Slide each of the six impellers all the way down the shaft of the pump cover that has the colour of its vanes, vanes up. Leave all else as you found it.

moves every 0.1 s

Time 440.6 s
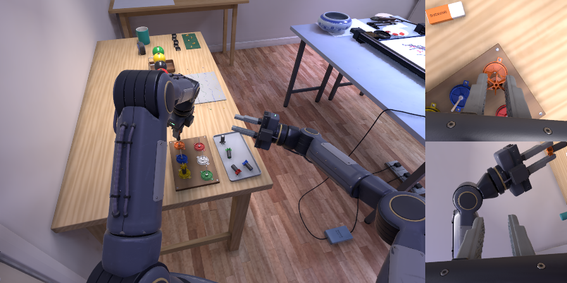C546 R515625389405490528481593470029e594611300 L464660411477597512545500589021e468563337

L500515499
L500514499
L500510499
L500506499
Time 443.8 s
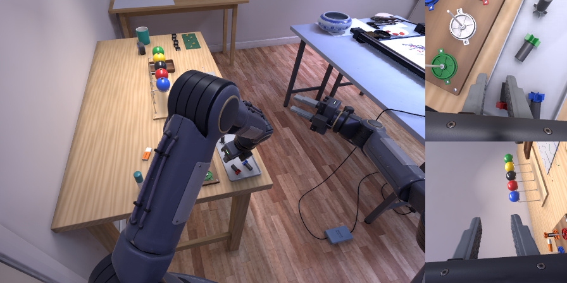C546 R565618406424500565500600500036e607605290 L515665382472592528584509554023e496557321

L521506488500506502500
L509503494500503501500
hold
hold
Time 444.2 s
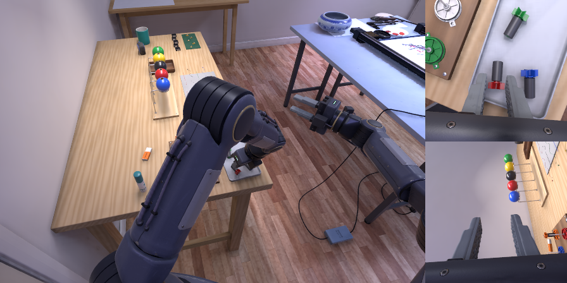C546 R565618406424500565500600500036e607605290 L521667379472591530586510549023e501558320

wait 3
L499499500
hold
hold
L499500500
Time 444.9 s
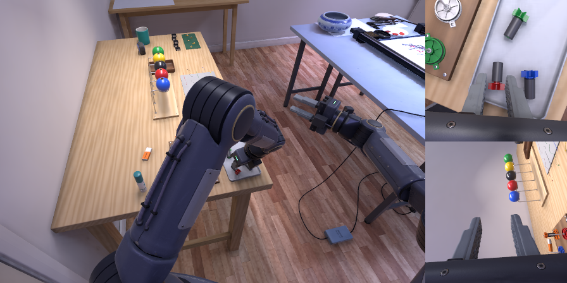C546 R565618406424500565500600500036e607605290 L521667379472591530586510549023e500558320

hold
hold
L499501500
L499504501
L497510503
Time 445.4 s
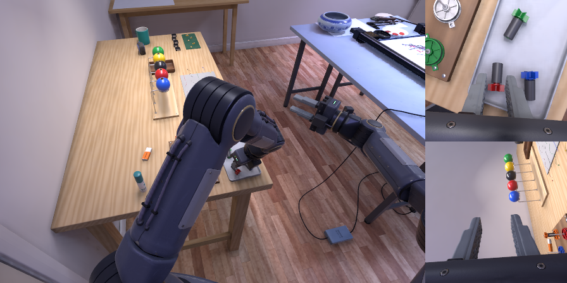C546 R565618406424500565500600500036e607605290 L521668380472591530586510549023e501559321

L495514504
L494515504
L494514504
L495512503
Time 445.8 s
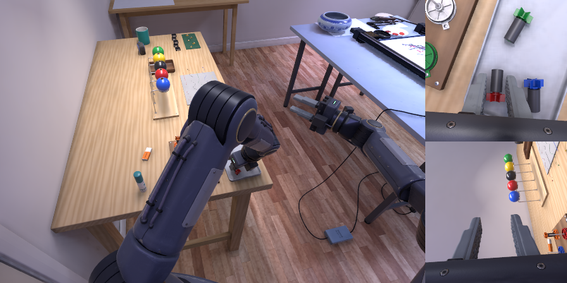C546 R565618406424500565500600500036e607605290 L519674382472591530586510549023e502562323

L497507502
L499503500
hold
hold
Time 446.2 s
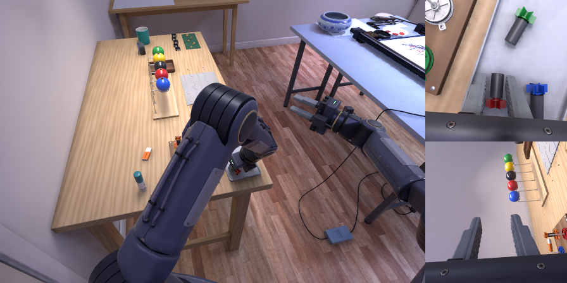C546 R565618406424500565500600500036e607605290 L518676382472591530586510549023e503563324

L499499499500500500477
hold
hold
hold
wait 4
